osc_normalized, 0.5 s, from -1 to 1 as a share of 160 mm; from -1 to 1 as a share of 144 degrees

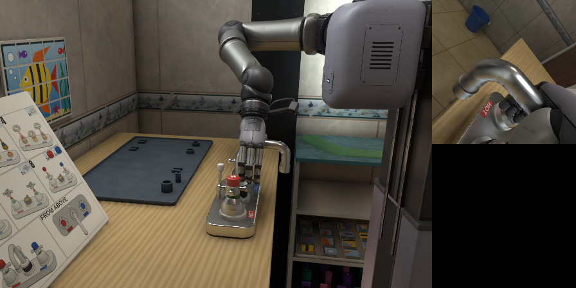R 279 89 93, 0 0 -100, 17 98 0, 56, tips 13 5 105, 18 74 105, 4 74 105, -10 74 102. Base. Camera 350 882 396, 2 -96 -29, -100 -2 1

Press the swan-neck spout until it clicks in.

[0.044, -0.009, -0.061, 0.000, 0.000, 0.000, -0.39, 0.000, 0.000, 0.000, 0.000, 0.000, 0.000, 0.000, 0.000, 0.000, 0.000, 0.000, 0.000, 0.000, 0.000, 0.000]
